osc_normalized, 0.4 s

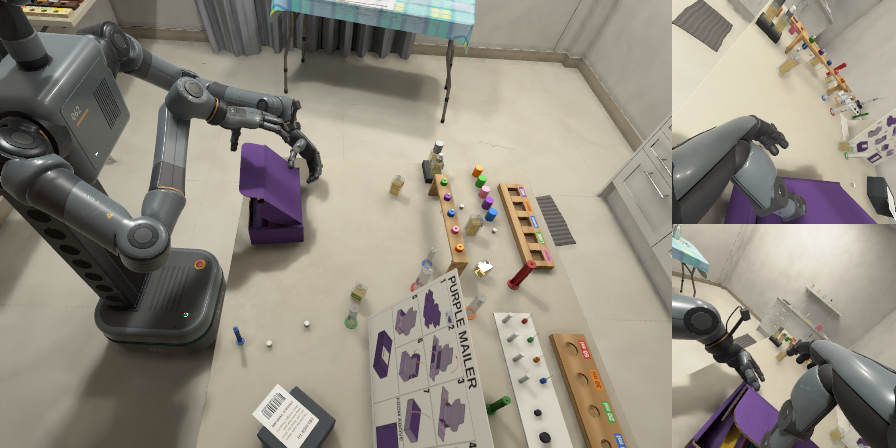R 497 49 233, 24 7 -97, 94 24 24, 96, tips 17 -25 117, 31 120 115, 6 122 116, -19 121 112. L 614 89 89, -5 -98 -21, -81 -8 58, 69, tips 17 -2 123, 27 -88 125, 6 -88 124, -16 -88 121. Base. Camera 685 -748 941, 3 60 -80, 100 3 6

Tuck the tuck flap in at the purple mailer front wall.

[0.001, -0.018, -0.064, -0.082, 0.242, 0.112, -1.00, 0.000, -0.009, -0.004, 0.000, 0.006, -0.013, 0.000, 0.002, -0.005, 0.000, 0.006, -0.009, -0.080, 0.022, 0.027, -0.039, 0.168, 0.165, -0.40, 0.002, -0.009, 0.000, 0.000, 0.000, 0.000, 0.000, 0.000, 0.000, 0.000, 0.000, 0.000, 0.000, 0.000, 0.000]
